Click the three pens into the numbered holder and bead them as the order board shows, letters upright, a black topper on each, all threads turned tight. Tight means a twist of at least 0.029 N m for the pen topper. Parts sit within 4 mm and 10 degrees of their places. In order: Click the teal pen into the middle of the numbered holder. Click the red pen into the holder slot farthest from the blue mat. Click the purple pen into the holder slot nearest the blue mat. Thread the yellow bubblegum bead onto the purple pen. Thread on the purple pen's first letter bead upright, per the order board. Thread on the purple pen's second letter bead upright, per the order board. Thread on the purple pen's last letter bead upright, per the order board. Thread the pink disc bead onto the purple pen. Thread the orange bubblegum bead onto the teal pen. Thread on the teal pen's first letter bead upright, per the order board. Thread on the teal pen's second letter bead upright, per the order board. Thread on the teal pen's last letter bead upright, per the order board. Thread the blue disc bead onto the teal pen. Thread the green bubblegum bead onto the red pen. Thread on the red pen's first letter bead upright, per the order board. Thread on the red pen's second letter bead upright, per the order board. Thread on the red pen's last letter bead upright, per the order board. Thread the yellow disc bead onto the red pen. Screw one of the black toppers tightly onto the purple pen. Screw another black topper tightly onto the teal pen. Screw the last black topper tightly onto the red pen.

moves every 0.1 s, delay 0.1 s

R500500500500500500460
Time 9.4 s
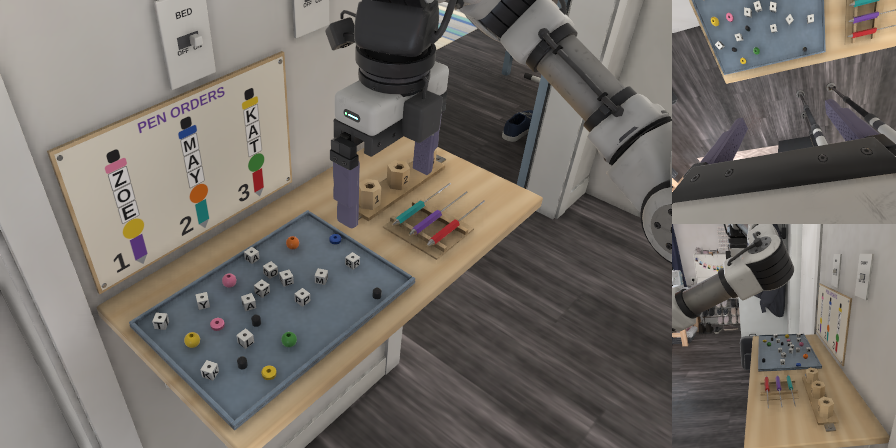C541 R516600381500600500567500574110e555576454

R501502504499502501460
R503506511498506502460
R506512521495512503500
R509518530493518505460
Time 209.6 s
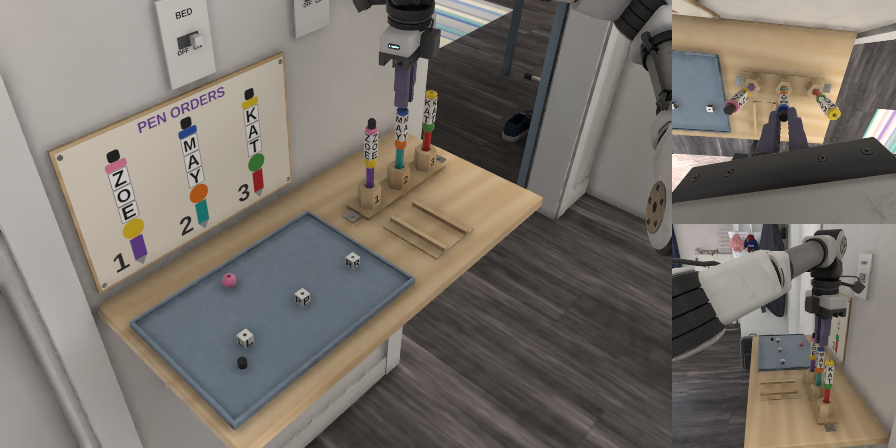C541 R529626474500600500544499590012e616588476

R500503500500546500500
R499503500500556500500
R499503500500558500500
R500503500500559500500
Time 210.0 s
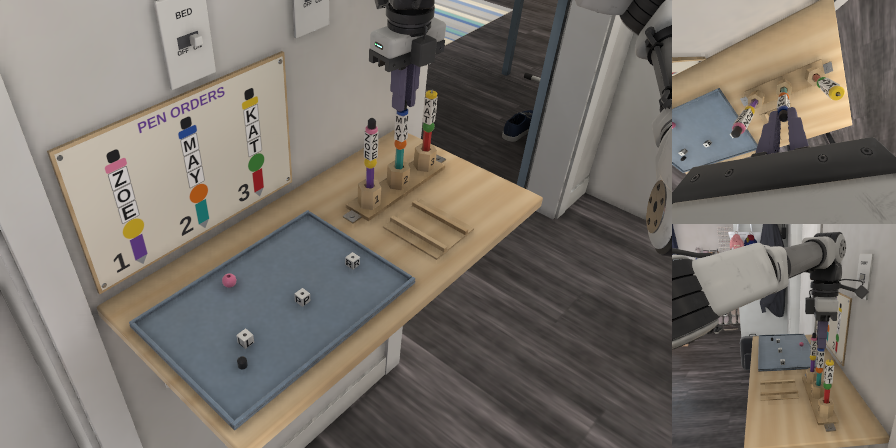C541 R529627474500600501586499552012e617584475

R500503500500559500500e502493497
R499503501500559500500
R499503501500559500500e500502501
R500503500500559501500
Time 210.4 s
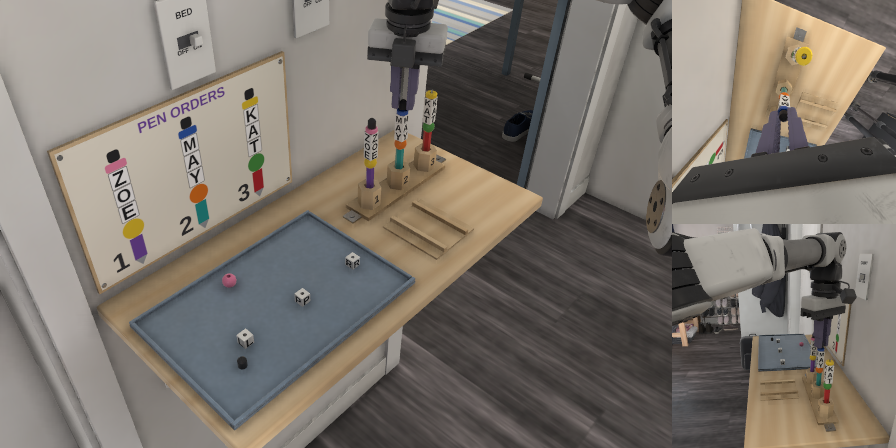C541 R528627474501600501594500467012e617579472

R500503500500558501500e501502500
R500503501500558500500e500503501
R499503501500559500500e499502501
R500503500500559500500e500500500
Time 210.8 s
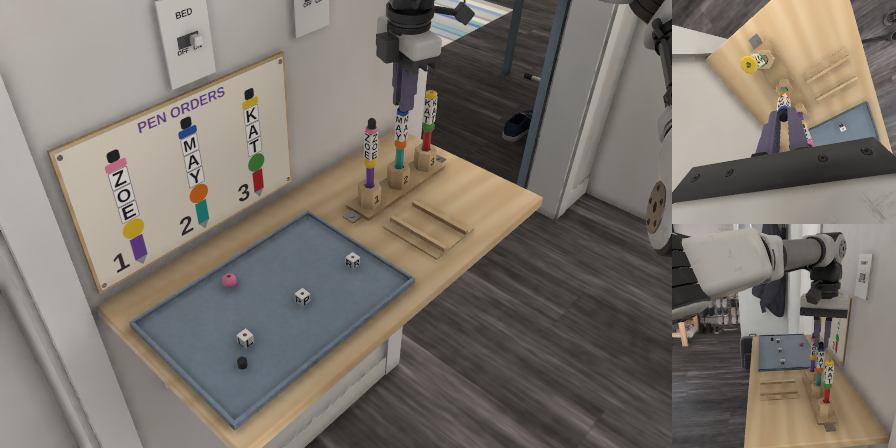C541 R528627474500600501535501406012e618579473

R500503500500559500500e500503501
R500503501500559500500e500502501
R500503500500559500500e500502501
R500503500500559500500e501501500
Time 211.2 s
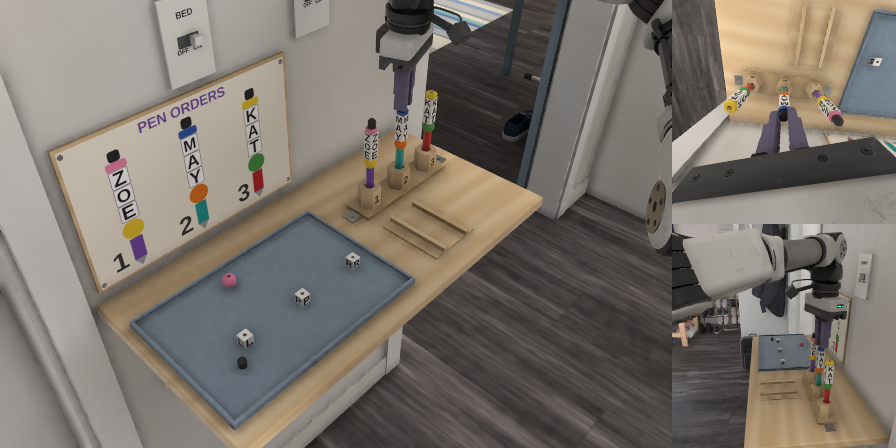C541 R528627475500600501449501414012e618579473

R500503500500558500500e501498499
R501503500500558500500e501500500
R501503500500559500500e501500500
R500503500499559500500e500503501
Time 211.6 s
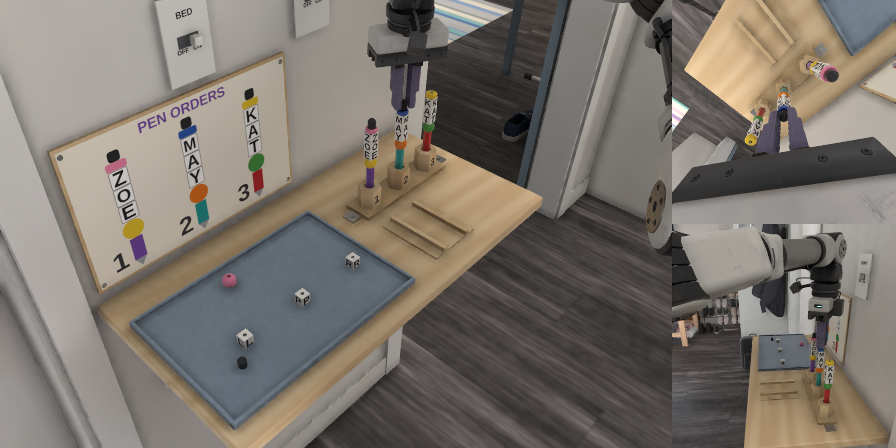C541 R529627475500600501401500484012e618579472

R500503500499559500500e500500500
R500503500500559500500e500502501
R500503500500555500500
R500503500499534500500
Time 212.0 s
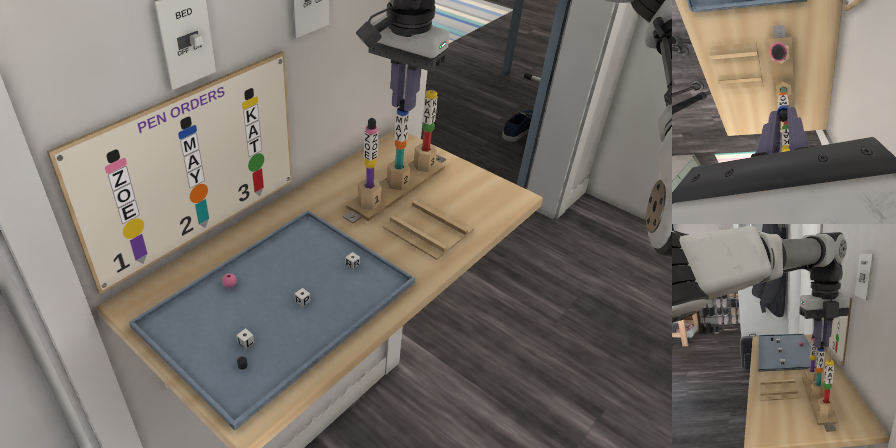C541 R529627475500600501425499566012e618579472

R500503500499512499500
hold
hold
R500503500500500500510
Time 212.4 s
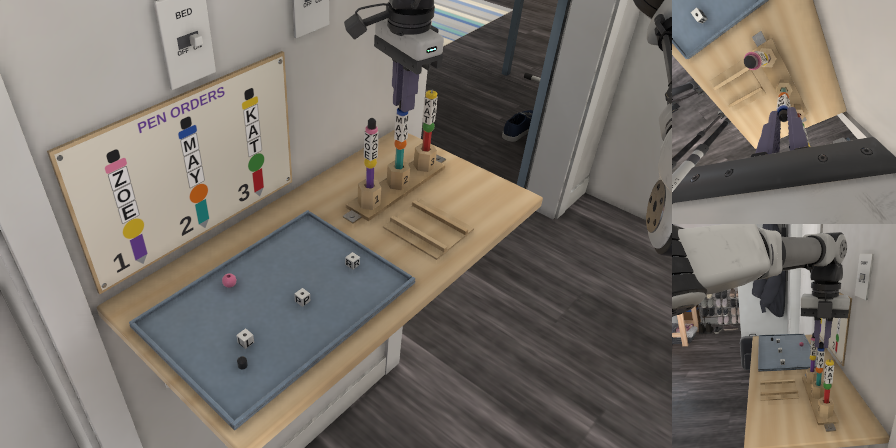C541 R529627475500600500448500585012e618577472

R500503500500500500509
hold
hold
hold
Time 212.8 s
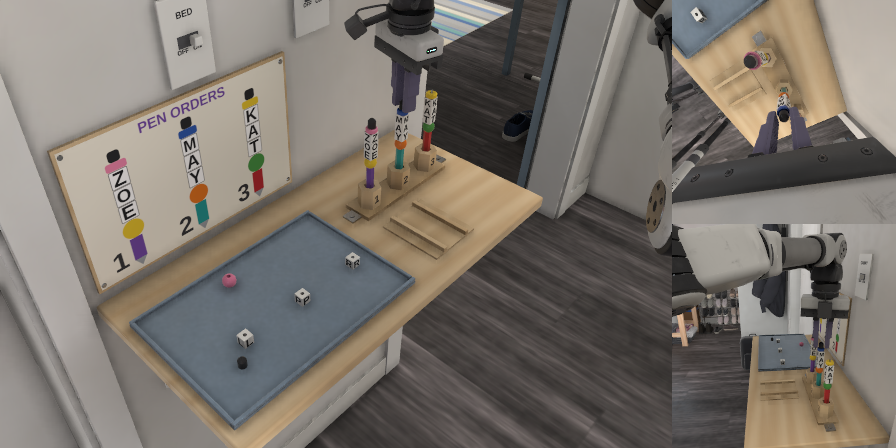C541 R529628475500600500448500585021e618577472

hold
R500499500500496500500
R500499500500476500500
R499499500500454500500e498519508
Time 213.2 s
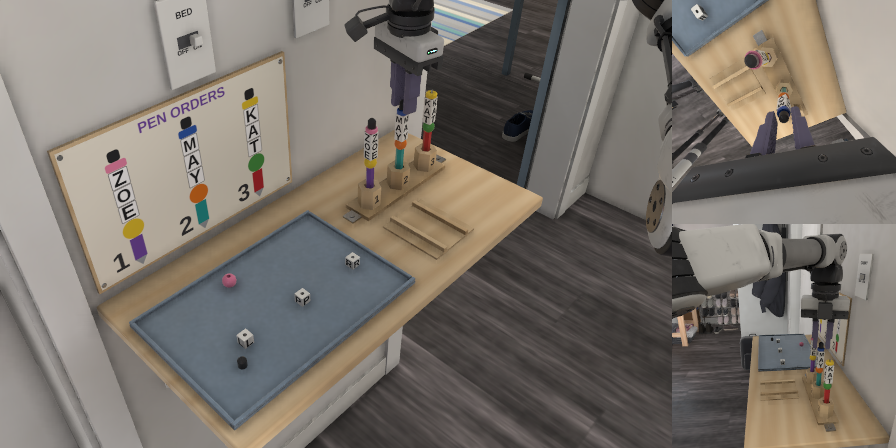C541 R529628475500600500435500576021e618579472

R499500500500445500500
R500500500500443500500
R500499500500442500500
R500499500500442500500
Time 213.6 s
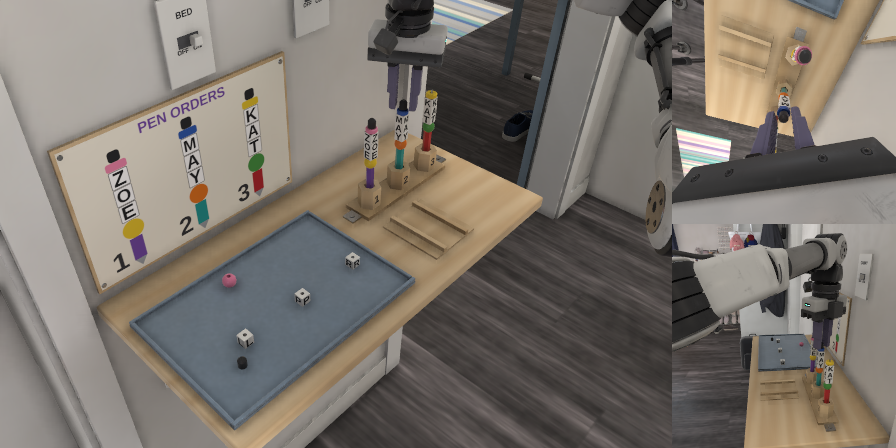C541 R528628474500600500401500512021e617585475

R500500500500443500500e500503501
R500500500500443500500
R500500500500442500500e501494498
R499500500500442500500
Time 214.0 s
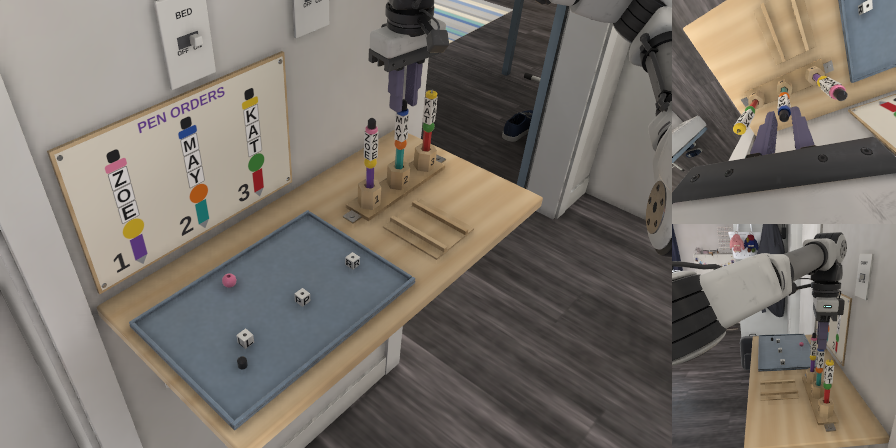C541 R528628474500600500435500424021e616588476

R500499500500443500500e501501500
R500500500500443500500e501500500
R501500500500442500500e501500500
R501500500500442500500e502497499
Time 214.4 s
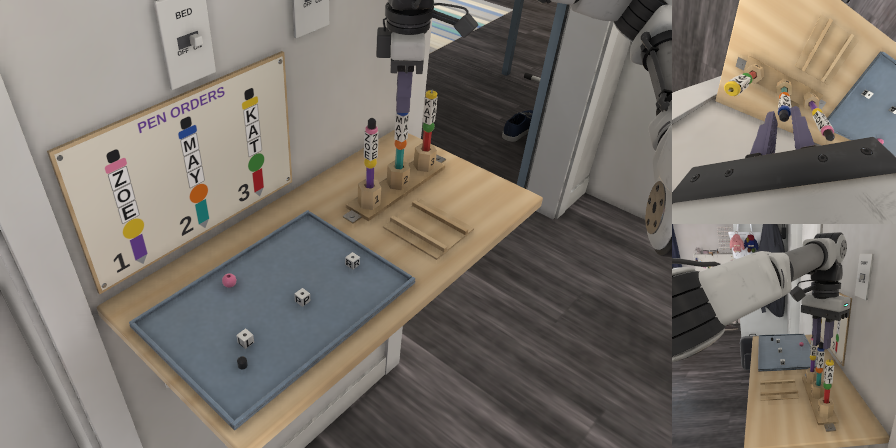C541 R528627475500600501505501400021e616588476

R500501500499443500500
R500500500500443500500e500500500
R500500500500442500500e501497499
R500500500500442500500e500500500
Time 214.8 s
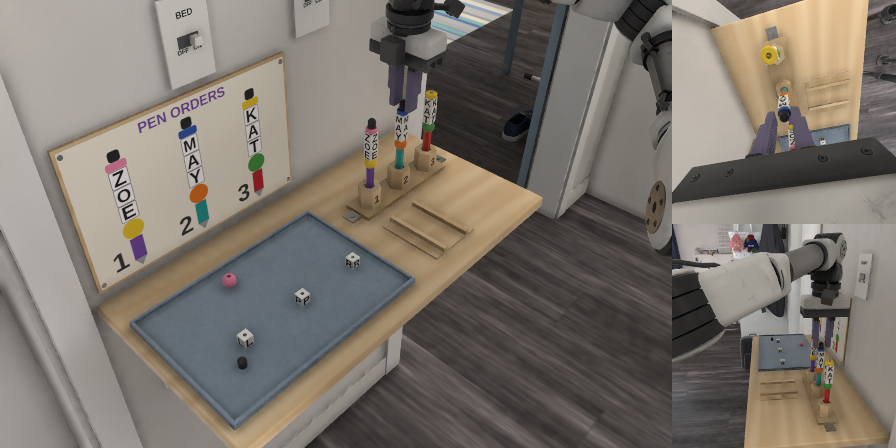C541 R528627475500600501579500439021e616588476

R500500500500443500500e500498499
R500500500500443500500
R500500500500442500500e500500500
R500500500500442500500e500499500
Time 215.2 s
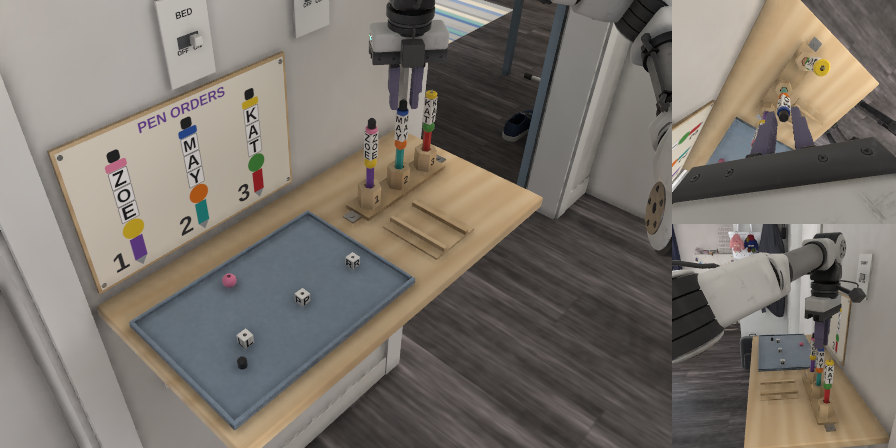C541 R529627474500600501598500522021e617588476

R500500500500443499500e499502501
R500500500500446499488e499497499
R500501500500466500500
R500500500
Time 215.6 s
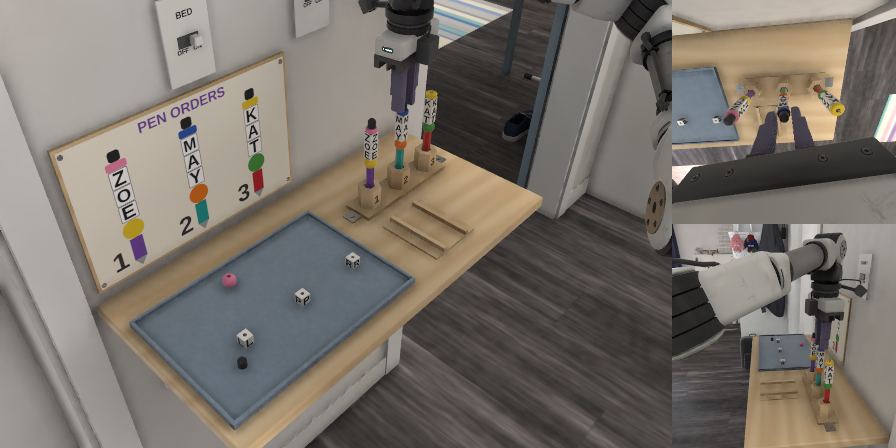C541 R529627474500600501552499585021e616588476

hold
R500500500500500500500
hold
R500500500500504500500
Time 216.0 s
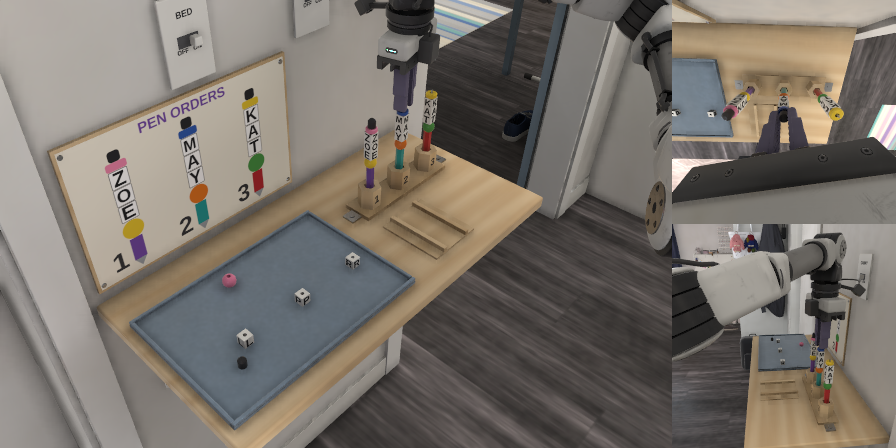C541 R529627474500600501548499587012e617588476

R500501500500525500496e502490497
R500502500500546500500
R500502500500556500500
R500502500499558500500
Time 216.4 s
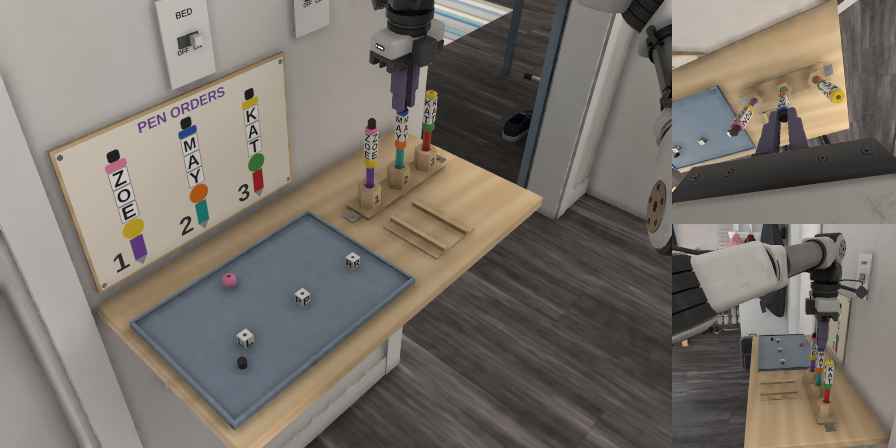C541 R529627474500600501583499556012e617584475

R500502500499558500500e502491496
R500502500500558500500e502496498
R500502500500558500500e501502501
R500502500500558500500e501501500
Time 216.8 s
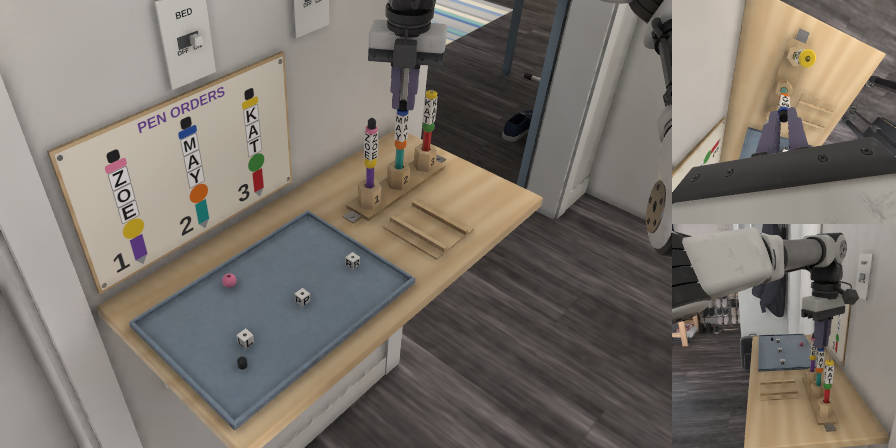C541 R529627474500600501596500472012e618579473

R500502500500558500500e500503501
R500502500500558500500e500501500
R499502500500558500500e500499500
R500502500500559500500e500500500
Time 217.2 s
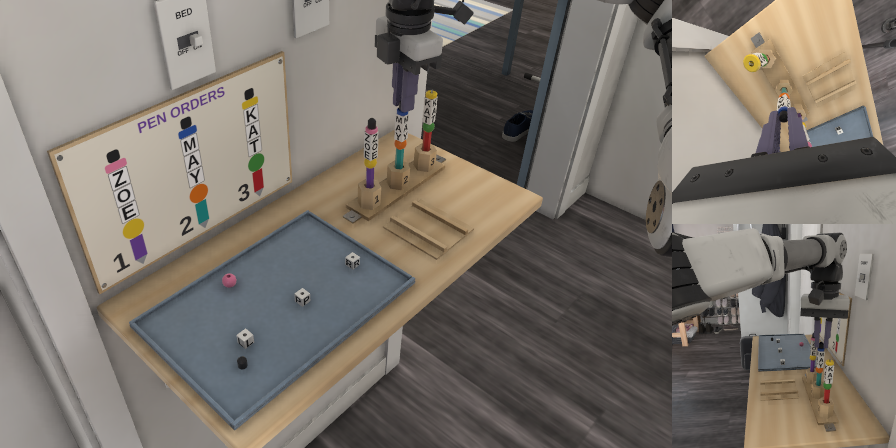C541 R529627474500600500540500408012e618579473

R500502500500558500500e499502501
R500502500500558500500e500502501
R499502500500558500500e500500500
R499502500500558500500e500501500
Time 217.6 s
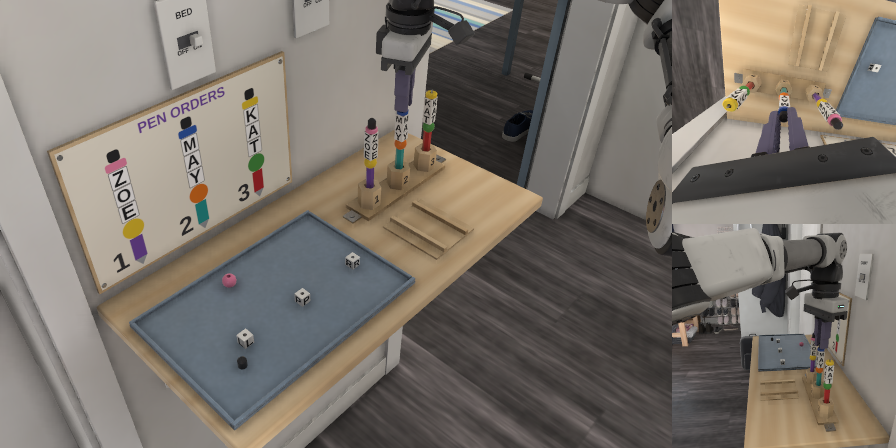C541 R529627474500600500454500411012e618579473

R500502500500558500500e500502501
R500502500500558500500e500502501
R500502500500558500500e499502501
R500502500500558500500e499502501
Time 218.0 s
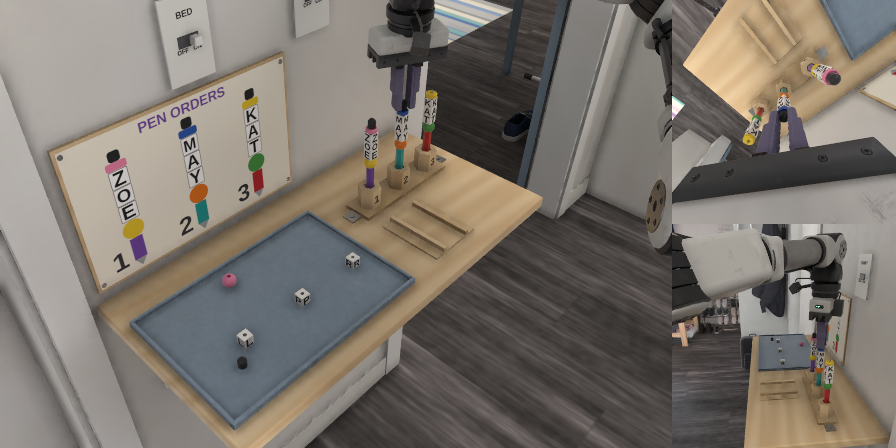C541 R529628474500600500402500478012e618579473

R499502500500558500500e500497499
R500502500500558500500e499500500
R500502500500558500500
R500502501500554500500e500489495
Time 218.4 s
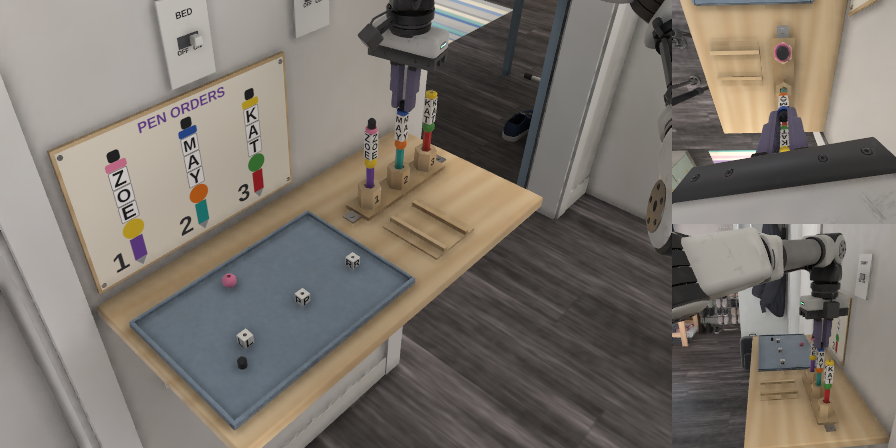C541 R528628474500600501421499561012e618579473

R500502500499534500500
R500502500499512500500
hold
hold
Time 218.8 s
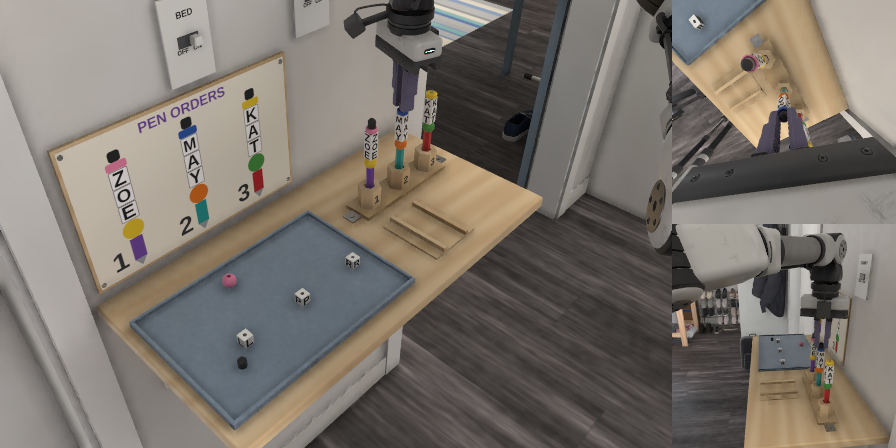C541 R528628474500600500453499588012e618576471

R500502500500500500510
R500502500500500500509
hold
hold
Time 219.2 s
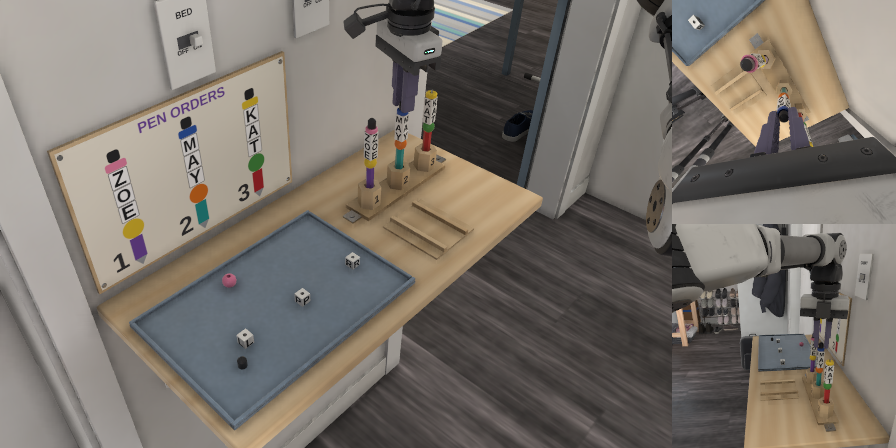C541 R529628474500600500453500588021e618576471

R500500500500495500500
R500499500500475500500
R499499500500454500500
R499499500500444500500
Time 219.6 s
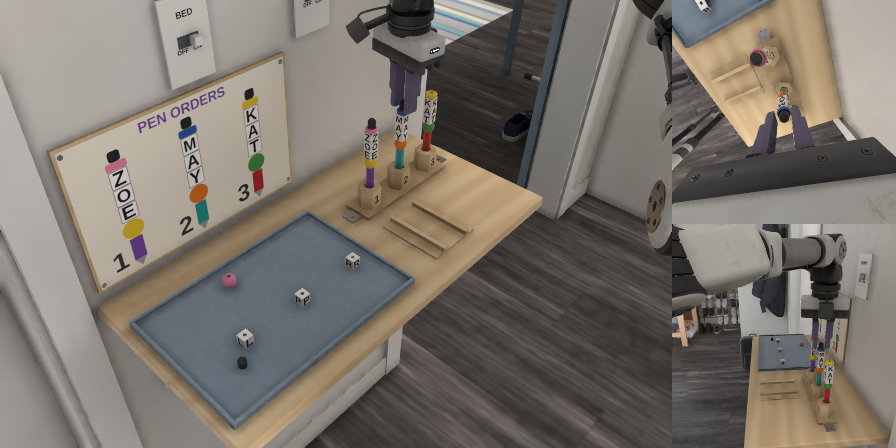C541 R529628474500600500432500573021e618577472

R500499500500442500500
R500499500500442500500
R500500500500442500500
R500500500500442500500
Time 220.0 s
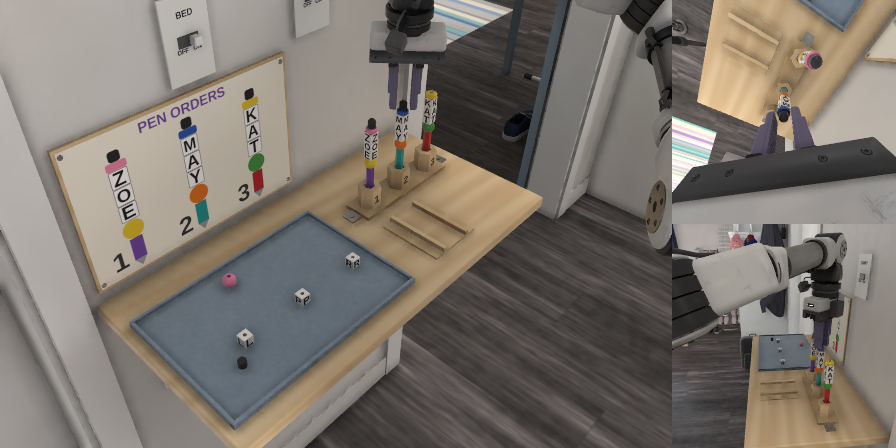C541 R528627474500600500400500495021e617585475

R500500500500441500500e499504501
R500500500500441500500
R500500500500442500500e501496499
R500500500500442500500
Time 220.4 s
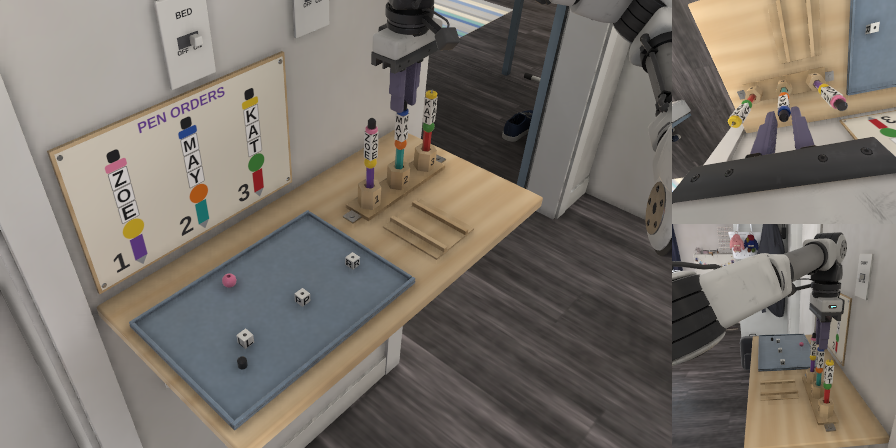C541 R528627474500600500441500419021e616589476

R501500500500442500500e501500500
R500500500500442500500e502498499
R500500500500442500500e501500500
R500500500500442500500e501498499
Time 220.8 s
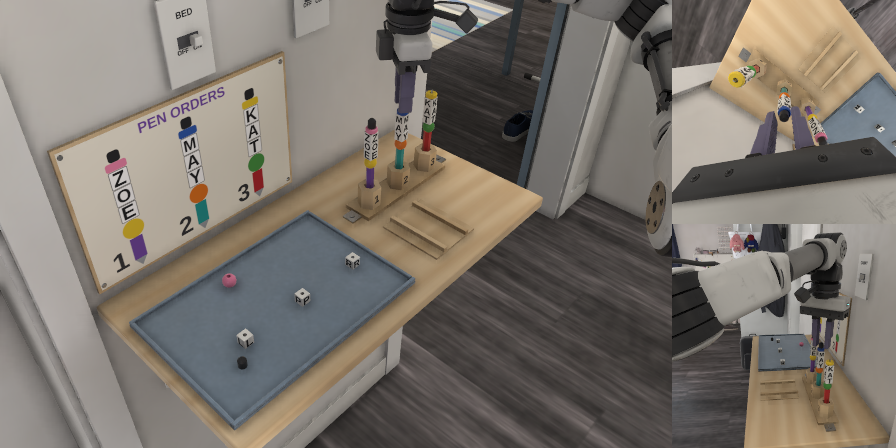C541 R528627474500600501524501403021e616588476

R500500500500442500500
R500500500500442500500e500500500
R500500500499442500500e500499500
R500500500500442500500e500499500
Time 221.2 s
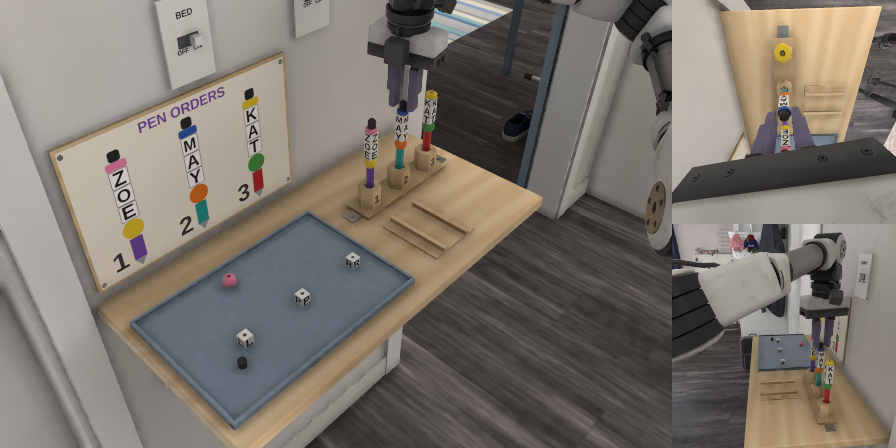C541 R528627474500600501590500457021e616588476

R500500500500442500500e500497499
R500500500500442500500
R500500500500442500500e500500500
R500500500500442500500e500499500
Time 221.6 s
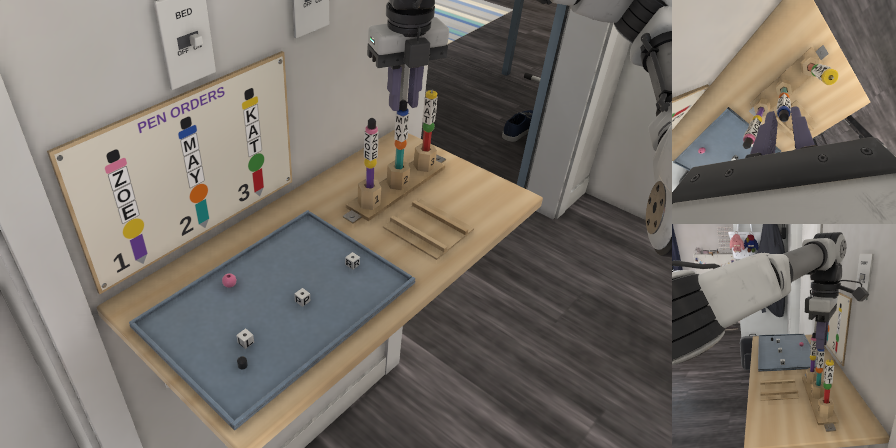C541 R528627474500600500591500542021e616589476

R501500500500446500488
R500500500500466500500
R499501500500488500500
R500500500
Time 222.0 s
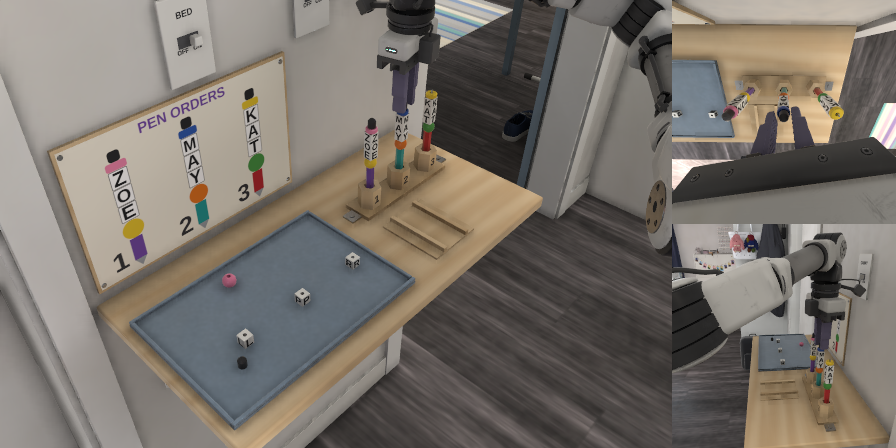C541 R528627474500600500549500587021e616590477

hold
hold
R500500500500504499500
R500501500500524499496
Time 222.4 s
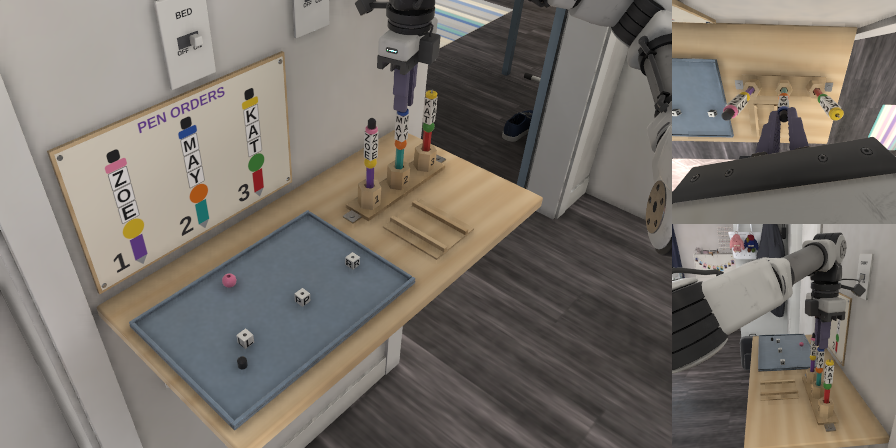C541 R529627474500600500549500587012e616591477

R500502500500546500500
R500502500500556500500
R500502500500558500500
R500502500500558500500e504480492
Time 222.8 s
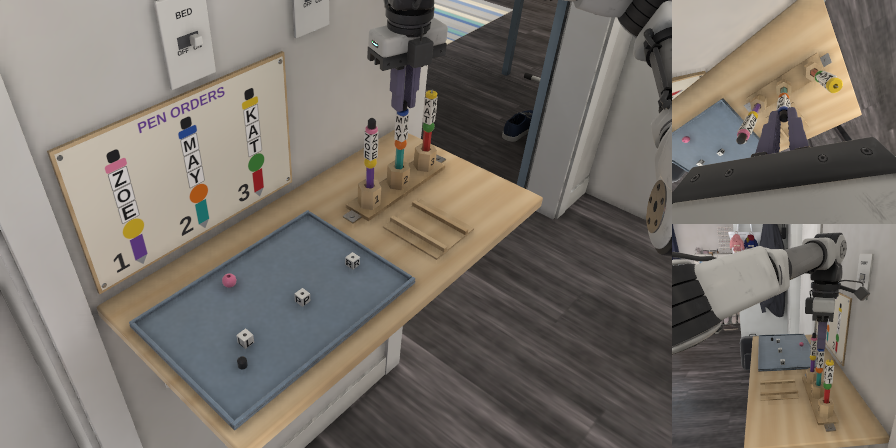C541 R528627474500600501593500537012e617586475

R500502500500558500500
R500502500500558500500e502494497
R500502500500558500500e501500500
R500502500500558500500e499504502
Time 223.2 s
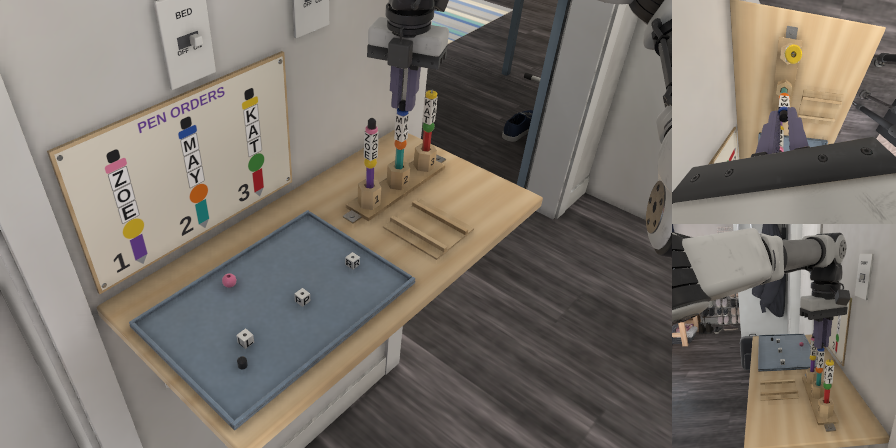C541 R528627474500600501588500452012e618579473

R500502500500558500500
R500502500500558500500e500502501
R500502500500559500500
R499502500500558500500e500502501
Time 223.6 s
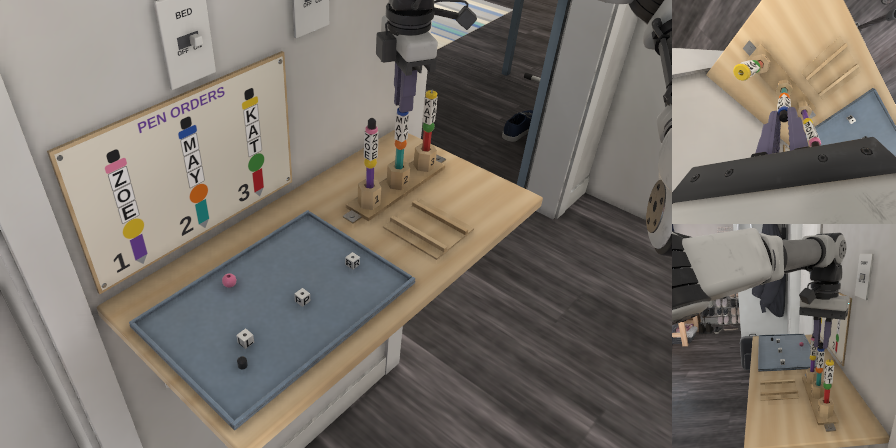C541 R529627474500600501519501402012e618579473

R500502500500558500500e500502501
R500502500500558500500e500504501
R500502500500558500500e500500500
R499502500500558500500e500503501
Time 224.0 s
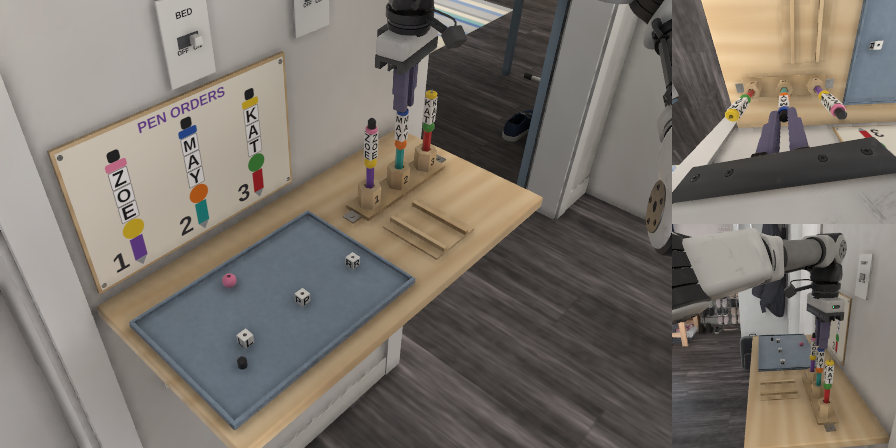C541 R529628474500600501436501423012e618579473

R499502500500558500500e500500500
R500502500500558500500e500503501
R500502500500558500500e502500500
R500502500500558500500e501500500
